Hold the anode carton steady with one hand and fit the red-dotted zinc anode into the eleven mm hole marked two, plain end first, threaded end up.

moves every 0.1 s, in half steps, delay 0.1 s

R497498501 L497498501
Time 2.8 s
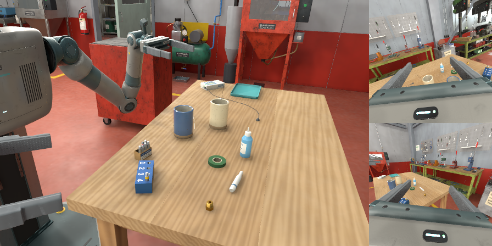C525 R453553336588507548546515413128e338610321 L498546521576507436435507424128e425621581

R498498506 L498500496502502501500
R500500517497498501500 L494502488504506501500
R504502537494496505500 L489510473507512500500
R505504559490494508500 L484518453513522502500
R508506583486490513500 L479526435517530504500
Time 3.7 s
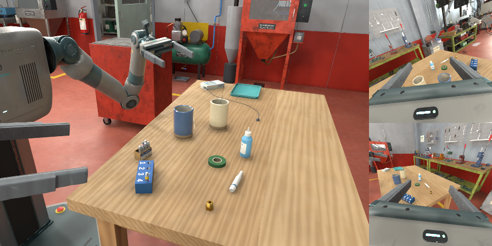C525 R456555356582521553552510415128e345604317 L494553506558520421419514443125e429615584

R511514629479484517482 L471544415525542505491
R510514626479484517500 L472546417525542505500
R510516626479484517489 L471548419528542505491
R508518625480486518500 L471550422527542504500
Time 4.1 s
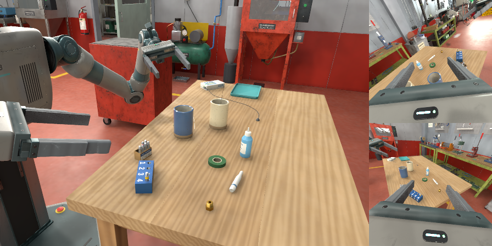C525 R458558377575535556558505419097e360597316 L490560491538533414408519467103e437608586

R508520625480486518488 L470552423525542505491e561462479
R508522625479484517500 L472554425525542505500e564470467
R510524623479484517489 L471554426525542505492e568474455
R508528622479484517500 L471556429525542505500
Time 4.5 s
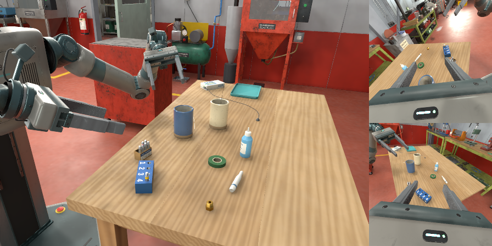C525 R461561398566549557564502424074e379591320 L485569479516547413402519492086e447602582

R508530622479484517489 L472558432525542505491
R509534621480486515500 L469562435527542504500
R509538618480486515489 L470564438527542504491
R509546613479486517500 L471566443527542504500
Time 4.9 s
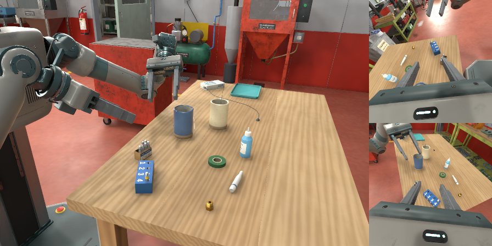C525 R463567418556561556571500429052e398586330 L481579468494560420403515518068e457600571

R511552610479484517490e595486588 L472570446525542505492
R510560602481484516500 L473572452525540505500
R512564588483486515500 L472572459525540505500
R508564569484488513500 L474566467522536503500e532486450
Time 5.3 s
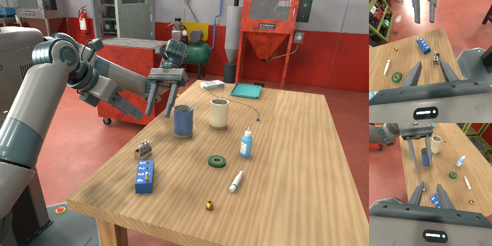C525 R466576435545572553576500436042e412584344 L477591459475570433410508542060e464600559

R506560551486490510500 L478558475520530502500e527482465
R504550532490494508500 L483544483514522500500e520482478
R502536518494496505500 L487532491510516500500e515486486
R502522508 L492518494e509488494
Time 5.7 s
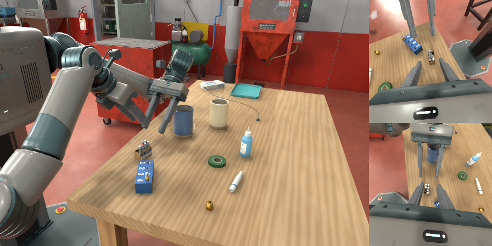C525 R467586444537579549580500440042e416585350 L474600455463576446418501557060e468597554

L494508498504504501500
hold
hold
L498498499
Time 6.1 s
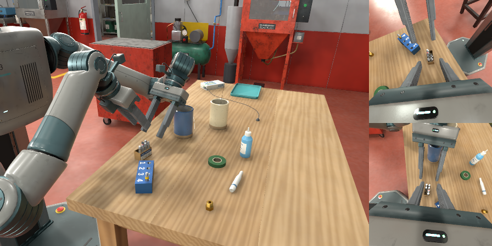C525 R468588444536580549580500440042e416586351 L473602455462577449420500560060e468596554

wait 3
R496496499 L497496498
hold
hold
R497496498 L496498499
R497498498
R497498498
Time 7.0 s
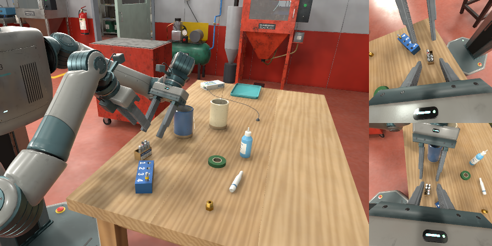C525 R467588444536580549580500440042e416586350 L473602455462577449420500560060e468596554

hold
R497500501500500500494 L497500498500500500496
R497504501 L495510494
R499512502500500500492 L490522486
R499524502 L483542476
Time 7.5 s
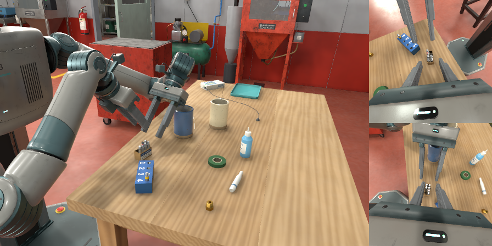C525 R467588444536580549580500440029e416586350 L472603454462577449420500560056e468597554

R501536503500498500494 L477556467498500499500
R501546503 L473558465
R502550504498500499497 L476552469498500499496
R501548503 L481536475
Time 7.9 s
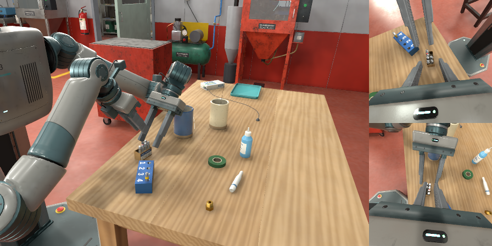C525 R468593445536580549580500441024e415589351 L470611450462577448420500560056e466601552

R499540502 L485524483500500500490
R497528501500500500500
R497518501
hold
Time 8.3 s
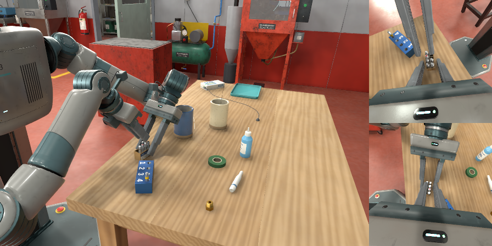C525 R468601445536580548580500440021e412594351 L467616447462576448420500560042e464604551

R498504499
hold
L498498499500500500482
hold
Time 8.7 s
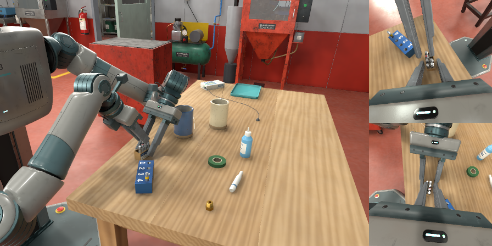C525 R468602445536580548580500441021e411595351 L467616447462576448420500560042e464604551

R497498501 L498500499
hold
hold
L497500501500500500496
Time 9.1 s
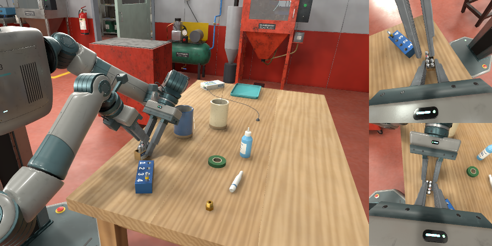C525 R468602445536580548580500441021e411595351 L467616447461576448420500560027e464604551

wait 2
R498506499
R498514499
R498520499
R497520501
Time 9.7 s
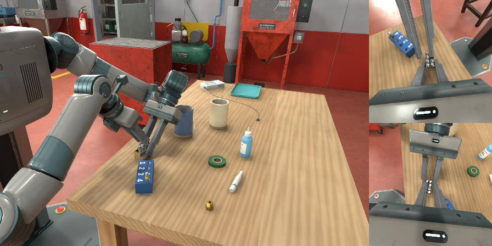C525 R468603445536580548580500441021e411596351 L467616447461576448420500560027e464605551

R497516501
R497512501
hold
R498502499
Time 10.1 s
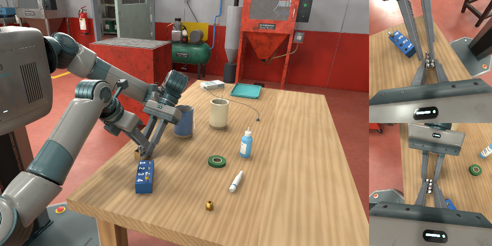C525 R468606446536580548580500441021e409598350 L467616447461576448420500560027e464605551

hold
R498498499500500500497
hold
R498498499500500500483
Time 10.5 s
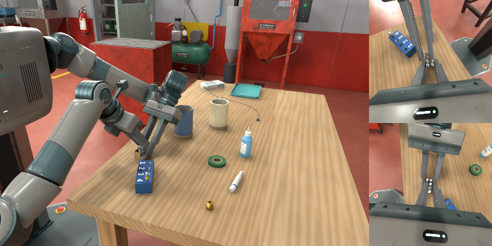C525 R468607445536580548580500441018e409598350 L467616447461576448420500560027e464605551

hold
hold
hold
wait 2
R497488501
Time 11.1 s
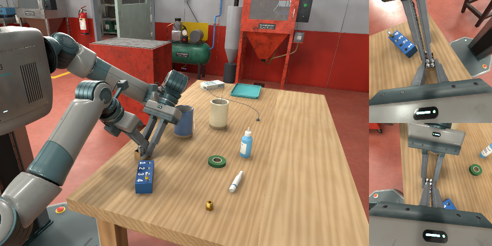C525 R468607445536580548580500441006e409598350 L467616447461576448420500560027e464605551

R497478501
R499462502
R499452502
R497442501
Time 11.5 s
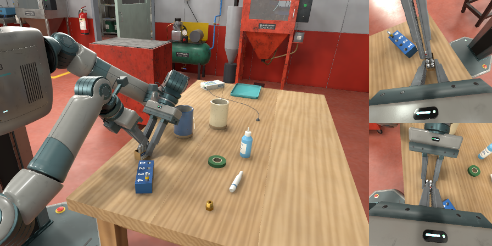C525 R468603446536580548580500441006e411596351 L467616447461576448420500560027e464605551

R498438499
R501438491500504500500
R504444481500508500500
R509454462500516500500
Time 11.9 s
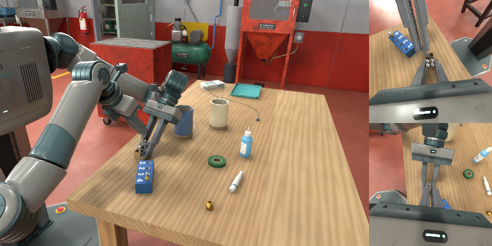C525 R469592445537580548579500439006e415588351 L467616447461576448420500560027e464605551

R513466446500524500500
R521480427500532500500
R526490413500538500500
R528504407500542500500
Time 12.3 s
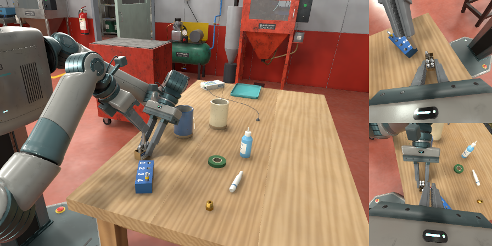C525 R471588436542580542571500429006e414585347 L467616447461576448420500560027e464605551

R526516406498542499500e463516465 L498500499
R520530422498534499500
R515540440498526499500
R509540462500516500500
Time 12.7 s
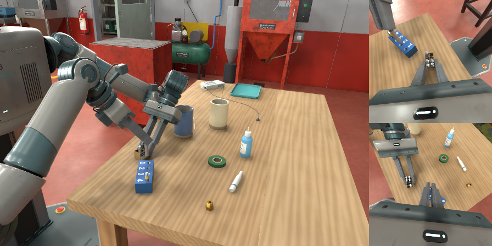C525 R475591422550580532554500416006e409587341 L467616447461576448420500560027e464604551

R504532481
R501518491
R499508497500502500500
hold
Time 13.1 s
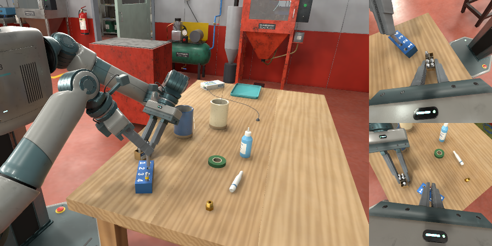C525 R476597418552580530550500413006e405591340 L467616447461576448420500560027e464604551

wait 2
R497500501
R497504501
R497508501
R497510501
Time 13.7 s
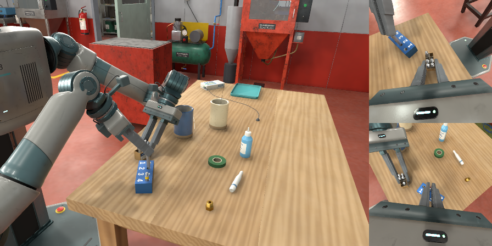C525 R476597418552580529549500413006e404591340 L467616447461576448420500560027e464604551

R497510501
R497512501
R498512499
R498514499
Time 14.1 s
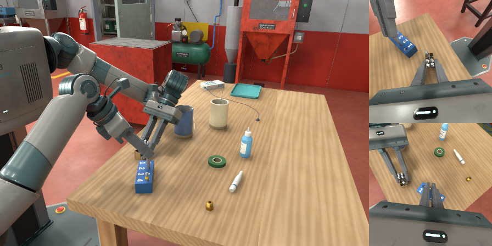C525 R476599419552580529549500413006e403593340 L467616447461576448420500560027e464604551

R498514499
R497514501
R497512501
R497512501
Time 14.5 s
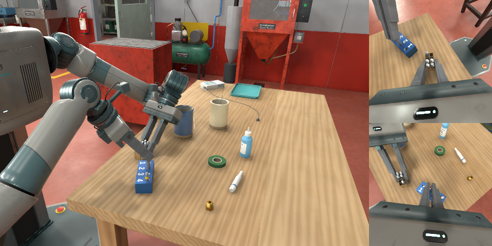C525 R476602418552580530549500413006e402594340 L467616447461576448420500560027e464604551

R498512499
R498514499
R498510499
R497506501
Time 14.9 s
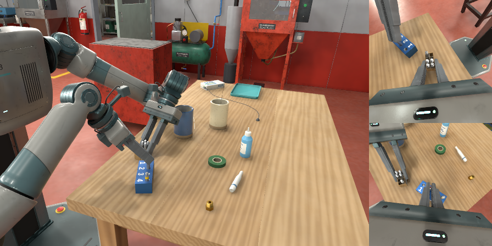C525 R476604418552580529549500413006e401595339 L467616447461576448420500560027e464604551

hold
hold
hold
hold
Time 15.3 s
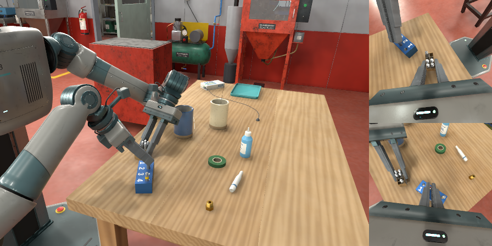C525 R476605418552580529549500413006e401596339 L467616447461576448420500560027e464604551

R497500501500500500513 L498500499500500500523
hold
hold
hold
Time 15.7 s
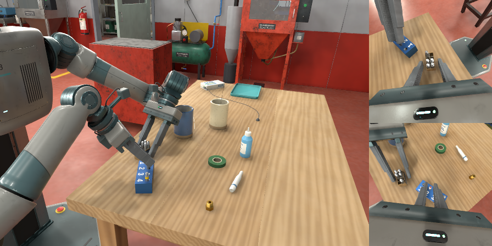C525 R476605418552580529549500413019e401596340 L467616447461576448420500560050e464605551

R498492499 L498494503
R498484499 L502488508
R495466497 L510474517
R489444495 L519456528
R478426490500500500514 L525438537501498498506
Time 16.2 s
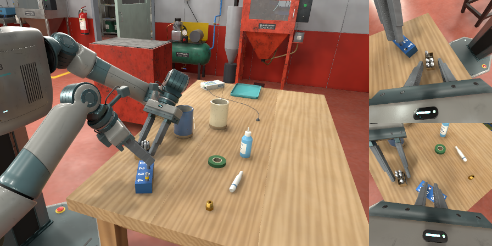C525 R476602418552580529549500413019e402594339 L468614448461576448420500560050e465603552

R468416483 L528424541
R462422478500500500519 L526424540500500500506
R460432477 L522430535
R465450481500500500513 L516444526500500500506
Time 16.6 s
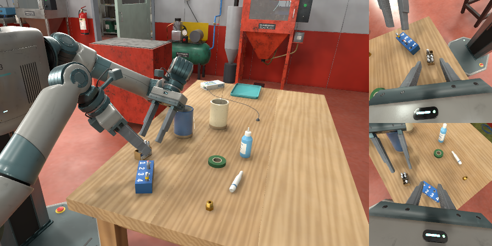C525 R471590416552580529549500413047e404586336 L473603455462577448419500559062e468595555

R473466486e494468477 L510458517
R482478490e495474482 L505474511e509478508
Re496482488 Le505484506
hold
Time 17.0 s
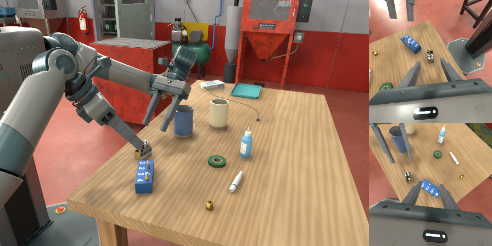C525 R468584414553580529549500413060e404582333 L475597458462576448419500559068e470592556

hold
hold
hold
hold
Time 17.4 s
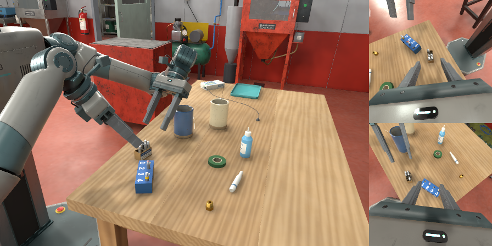C525 R467584413552580529549500413060e403581333 L475596458462577448419500559068e470591557

hold
hold
hold
hold
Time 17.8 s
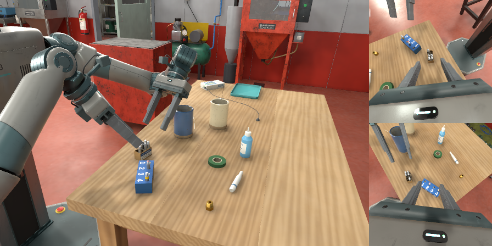C525 R467584413552580529549500413060e403581333 L475596458462577448419500559068e470591557

hold
hold
hold
hold
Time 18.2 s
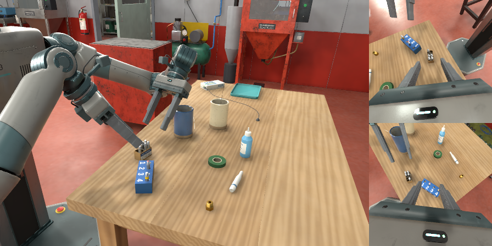C525 R467584413552580529549500413060e403581333 L475596458462577448419500559068e470591557

done
